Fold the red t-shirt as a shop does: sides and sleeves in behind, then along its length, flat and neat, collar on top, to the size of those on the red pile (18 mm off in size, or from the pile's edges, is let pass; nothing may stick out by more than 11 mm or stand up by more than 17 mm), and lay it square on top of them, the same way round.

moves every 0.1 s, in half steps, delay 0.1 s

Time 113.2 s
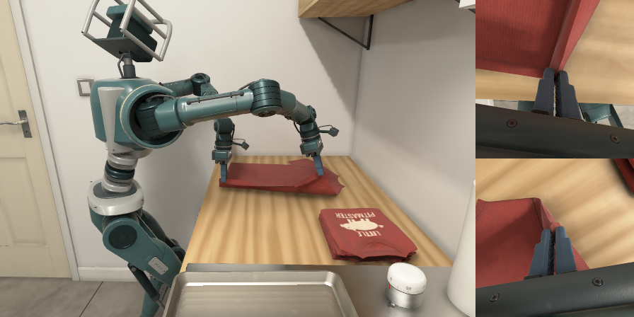C518 R576595510530594484463496407004e519521459 L486611535498599489487489401004e459523602

R503478531497488497500 L500492511495500502500
R504478536498488495500 L500492511495500502500
R505476538498486495500 L502494511496500500500
R505478538498486495500 L502494511496500500500
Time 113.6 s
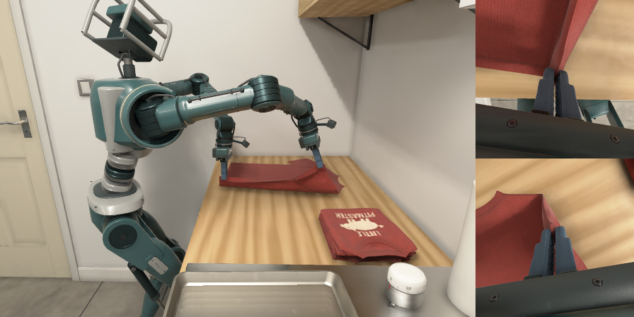C518 R577591516534593485471495404004e519519464 L486610537497599486487485402004e457524605

R504480540496488494500 L502494511496500500500
R503486542497488492500 L500496513496500500500
R505498543498486493500 L500500513494500500500
R506510541498486495500 L501502513494500500500
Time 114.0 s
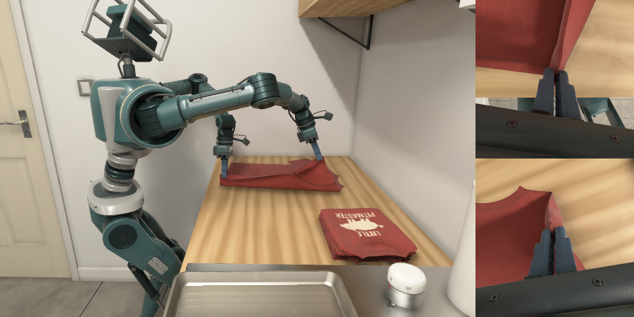C518 R578587525540591486481493402004e518518471 L487609540497598483487482402004e455524609

R504516540498488495500 L502504511495500502500
R503516537498488495500 L502504511495500502500
R502512522
hold
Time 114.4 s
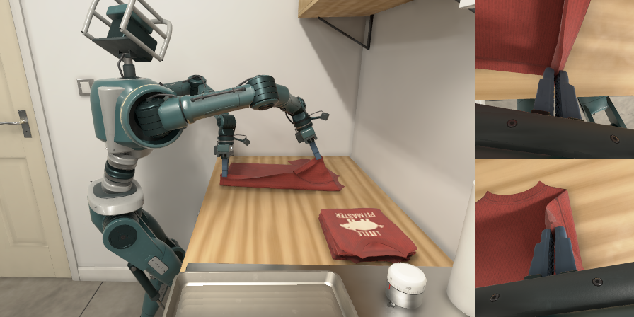C518 R579589533544589488490492401004e518520477 L487609543496598478487478403004e453526612

hold
hold
hold
hold
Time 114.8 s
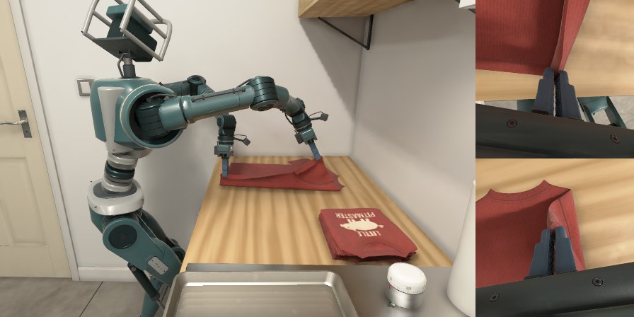C518 R580590534545589488491492401004e518520478 L487609543496597478487478403004e453526613

R500500500
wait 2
R501504515499494497500 L500500504498500499500
R502510529498488493500 L501500509496500499500
R503518533498486493500 L500502511494500500500
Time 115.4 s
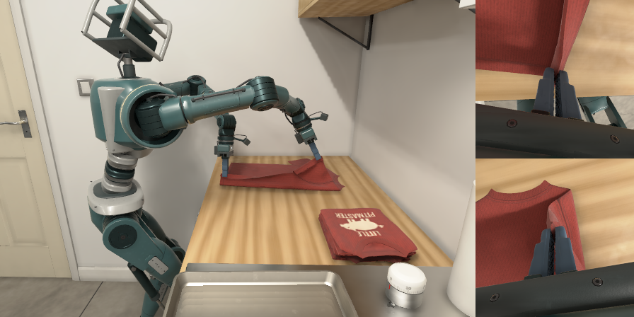C518 R580590535545588489492492401004e518521479 L487609543496597478487477403004e453526613

R503520531498486493500 L501506509494500500500
R504520529498488493500 L502506507496500500500
R504522529498488495500 L501506509496500500500
R503524527500488496500 L501506509496500500500
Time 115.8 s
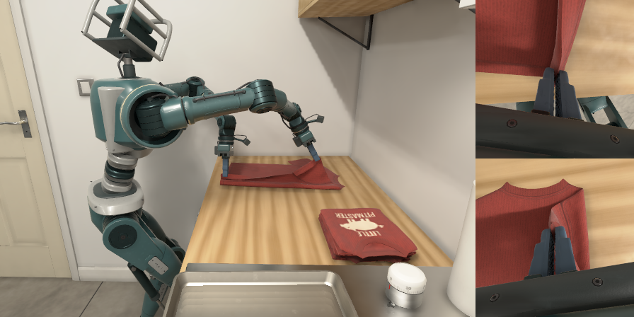C518 R581594542551586492501490400004e518523484 L487610545497596474487474404004e451528616

R503522527500488496500 L501506509496500500500
R503522525500488496500 L502506507496500500500
R503522527499490497500 L502506507496500500500
R502522524498490499500 L502506507496500500500
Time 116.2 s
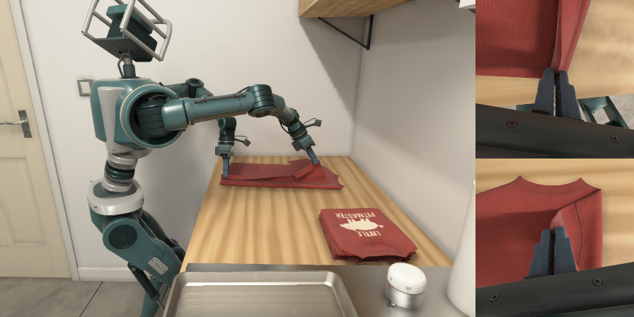C518 R581599548554584496510489401004e517527488 L488612547496596471487471405004e449530618

R502522524500490500500 L502508507496500500500
R503522520500490500500 L500508506
R503524520500490500500 L500506506497500501500
R501522520498492499500 L500506506496500500500
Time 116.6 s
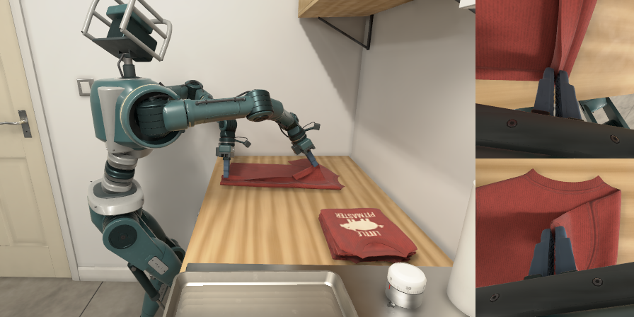C518 R582604553554584499517488402004e516532492 L488613548496595468487468406004e448532620

R502522518498492499500 L502506505
R502522518500492500500 L500508504e500500500
R503524514500492500500 L501508503497500501500
R501522513498494499500 L501506503496500500500
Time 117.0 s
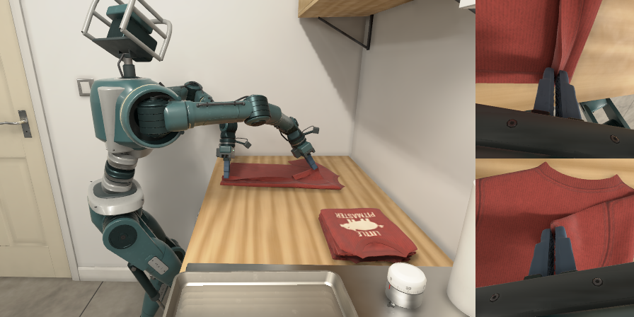C518 R582609557554584502523487403004e515536496 L488614549496594466488466407004e447533621

R500522511498494499500 L500506504
R501520509500494500500 L499506504498500499500
R501520509500494500500 L499506502
R501518509501496498500 L501504503497500501500
